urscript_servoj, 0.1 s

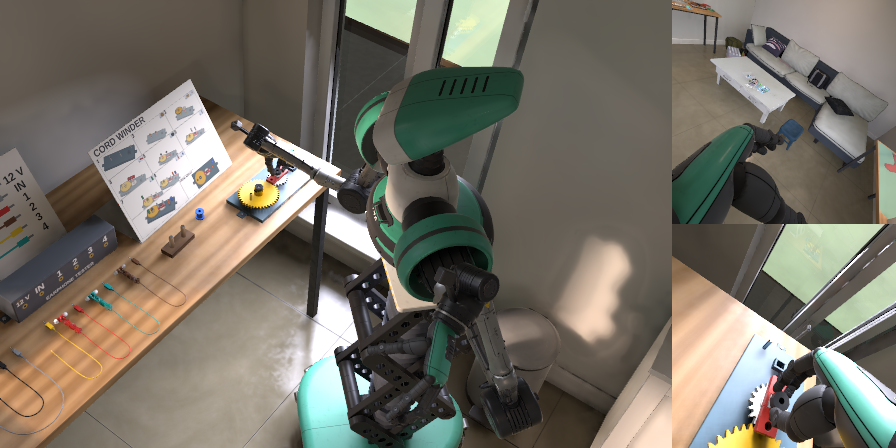R joints 6 11 39 92 -32 -107 93, 247 -576 64, 0 0 -100, -78 -63 0, 17, tips 15 30 124, 24 61 125, 6 63 126, -10 43 56, -22 42 51. L joints -27 54 102 144 66 -115 107, 222 502 569, 85 -1 -53, 8 -99 15, 96, tips 15 12 123, 21 -106 124, 4 -106 125, -13 -107 122, -28 -104 102. Torso joints 341. Base. Camera 496 1120 1613, -18 -67 -72, -98 18 8
servoj([0.1077, 0.1868, 0.6755, 1.6028, -0.5531, -1.8654, 1.6260]) # right
rq_move(209) # right
set_thumb([0.015, 0.030, 0.124]) # right
set_index([0.024, 0.061, 0.125]) # right
set_middle([0.006, 0.063, 0.126]) # right
set_ring([-0.010, 0.043, 0.056]) # right
set_little([-0.022, 0.042, 0.051]) # right
servoj([-0.4696, 0.9378, 1.7871, 2.5118, 1.1548, -2.0032, 1.8759]) # left
rq_move(0) # left
set_thumb([0.015, 0.012, 0.123]) # left
set_index([0.021, -0.106, 0.124]) # left
set_middle([0.004, -0.106, 0.125]) # left
set_ring([-0.013, -0.107, 0.122]) # left
set_little([-0.028, -0.104, 0.102]) # left
set_torso([0.341])
set_base([0.000, 0.000, 0.0000])

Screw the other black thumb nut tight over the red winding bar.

servoj([0.1051, 0.1870, 0.6740, 1.6063, -0.5531, -1.8661, 1.6220]) # right
rq_move(249) # right
set_thumb([0.015, 0.041, 0.121]) # right
set_index([0.023, 0.057, 0.124]) # right
set_middle([0.006, 0.057, 0.123]) # right
set_ring([-0.011, 0.043, 0.055]) # right
set_little([-0.021, 0.041, 0.052]) # right
servoj([-0.4693, 0.9360, 1.7878, 2.5110, 1.1548, -2.0026, 1.8737]) # left
set_base([0.000, 0.000, -0.0001])
